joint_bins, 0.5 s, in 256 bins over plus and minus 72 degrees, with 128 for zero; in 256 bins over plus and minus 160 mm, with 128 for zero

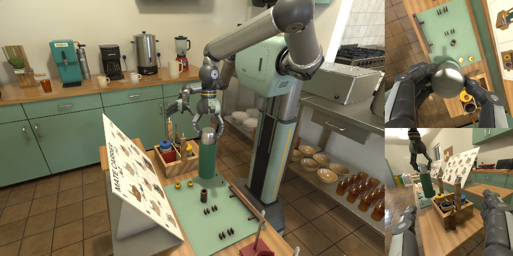R joints -21 36 13 111 -53 28 115, 449 -198 188, 50 87 -3, 87 -50 -1, 126, tips 0 -75 145, 23 74 147, 0 74 147, -23 74 147. L joints 127 26 -127 118 -70 15 -31, 485 191 262, 9 19 -98, 91 -41 0, 52, tips 0 33 144, 23 -29 146, 0 -37 147, -23 -29 146. Torso joints 773. Base. Camera 851 810 682, -38 -79 -48, -90 43 0

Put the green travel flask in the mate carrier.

128 128 128 128 128 128 128 255 128 128 128 128 128 128 128 128 128 128 128 128 126 109 126 86 125 146 113 75 128 128 128 128 128 128 128 128 128 128 128 128 128 128 128 128
